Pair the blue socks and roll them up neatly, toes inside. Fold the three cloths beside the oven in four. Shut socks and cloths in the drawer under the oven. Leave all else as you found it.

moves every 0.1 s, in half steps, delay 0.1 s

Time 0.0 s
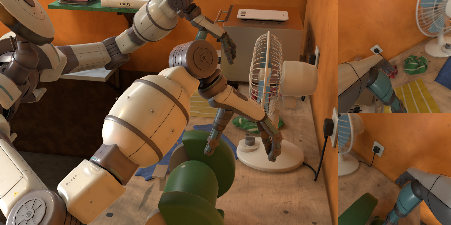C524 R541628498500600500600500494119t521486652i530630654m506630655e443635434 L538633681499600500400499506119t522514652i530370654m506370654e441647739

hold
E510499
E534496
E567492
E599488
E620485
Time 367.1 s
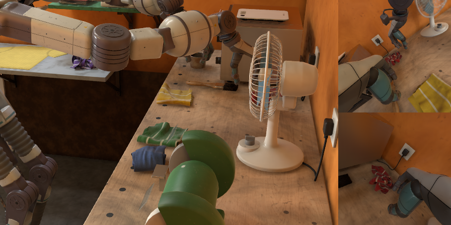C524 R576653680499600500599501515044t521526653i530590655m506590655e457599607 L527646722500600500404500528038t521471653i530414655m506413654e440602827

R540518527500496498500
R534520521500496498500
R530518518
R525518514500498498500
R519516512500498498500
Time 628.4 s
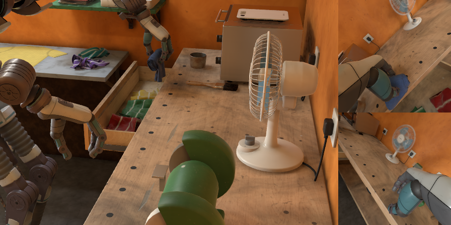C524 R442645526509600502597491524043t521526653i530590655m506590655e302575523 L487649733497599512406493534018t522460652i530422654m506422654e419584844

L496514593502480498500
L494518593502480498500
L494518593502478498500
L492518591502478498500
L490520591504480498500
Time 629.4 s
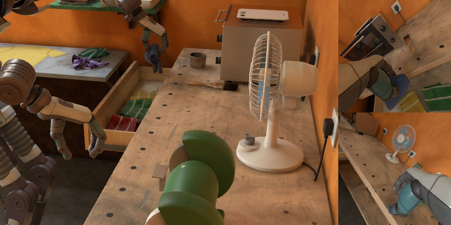C524 R442645526509600502597491524043t521526653i530590655m506590655e302575523 L482659784495599513400496496018t522460652i530422654m506422654e380574858

L483524588500490500500
L477526584500496500500
L475524580
L472522575
L474520566e446482501
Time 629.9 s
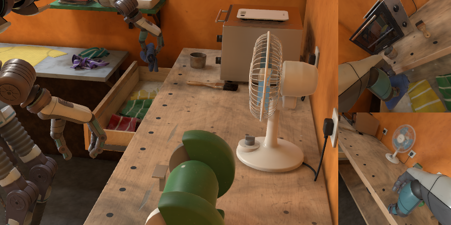C524 R442645526509600502597491524043t521526653i530590655m506590655e302575523 L477666807495599513401496490018t522460652i530422654m506422654e364567859

L483512540
hold
hold
hold
L500500500
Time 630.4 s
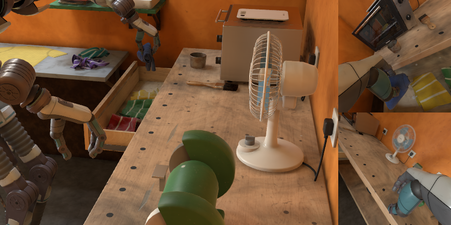C524 R442645526509600502597491524043t521526653i530590655m506590655e302575523 L474668814495599513401496490018t522460652i530422654m506422654e360566859

hold
hold
L500500502
hold
hold
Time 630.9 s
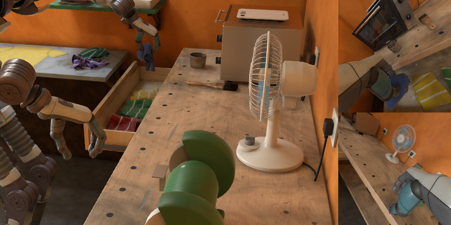C524 R442645526509600502597491524043t521526653i530590655m506590655e302575523 L474668814495599513401496490018t522460652i530422654m506422654e360566859

hold
hold
hold
hold
hold
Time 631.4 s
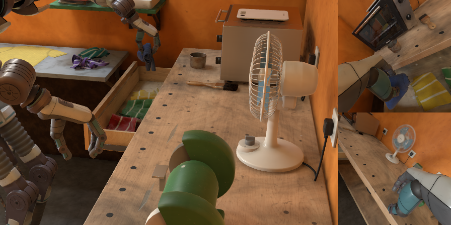C524 R442645526509600502597491524043t521526653i530590655m506590655e302575523 L474668814495599513401496490018t522460652i530422654m506422654e360566859

hold
hold
hold
hold
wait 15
L498502504
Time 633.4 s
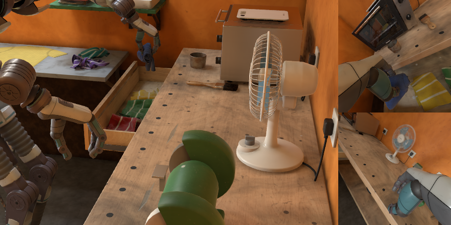C524 R442645526509600502597491524043t521526653i530590655m506590655e302575523 L474668814495599513401496490018t522460652i530422654m506422654e360566859

L490512525
L482522548
L483528556
L488532551
L495536541
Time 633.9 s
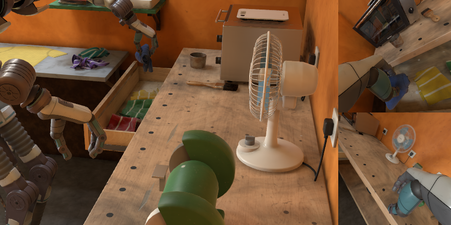C524 R442644526509600502597491524043t521526653i530590655m506590655e302575523 L470674825495599513401496490018t522460652i530422654m506422654e356563859

L503538532
L504540524
L504540518e510516503
L503536512
L501532510
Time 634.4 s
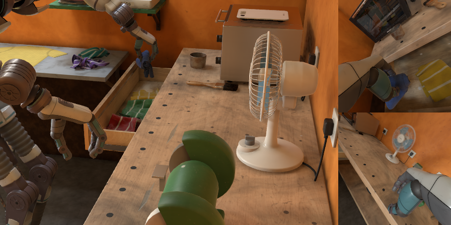C524 R442644526509600502597491524043t521526653i530590655m506590655e302574522 L471684831495599513401496490018t522460652i530422654m506422654e359566859

L501528508
L502524504
L502522502
L500524502
L500524500
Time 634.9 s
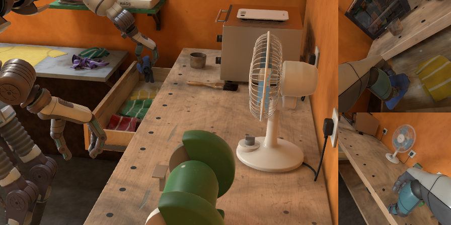C524 R442645526509600502597491524043t521526653i530590655m506590655e302574522 L471692833495599513401496490018t522460652i530422654m506422654e363568859

L502522500
L504522500
L506522501
L512520501500500498500
L516518501500500496500
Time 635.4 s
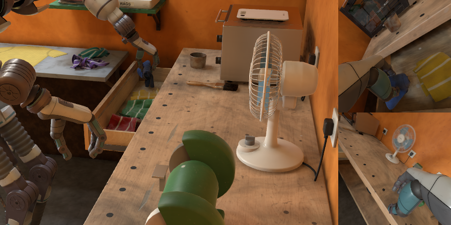C524 R442645526509600502597491524043t521526653i530590655m506590655e302574522 L473698833495599513401497490018t522460652i530422654m506422654e367571859

L516516501501500494500
L516514503501500494500
L516514501
L516514501500500496500
L518514502501500494500
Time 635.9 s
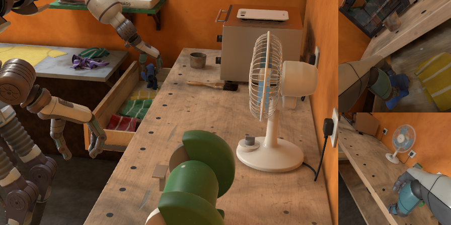C524 R442645526509600502597491524043t521526653i530590655m506590655e302574522 L478702833500599514401502490018t522460652i530422654m506422654e372573859

L518512502501500494500
L518514500499500494500
L518514502
L518514502502500496500
L516514501501500494500
